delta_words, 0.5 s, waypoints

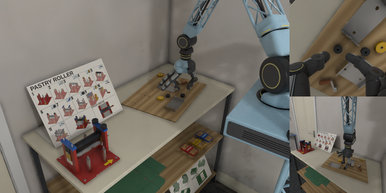R 218 782 1382, 0 100 0, -99 0 -12, 36, tips 0 -31 176, 30 125 157, 0 28 178, -30 125 157. Camera 1707, 0 52 85, 100 1 0

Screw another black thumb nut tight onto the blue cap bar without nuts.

R down 35 tipaway 0 open 1t500500500i500500500m500500500r500500500
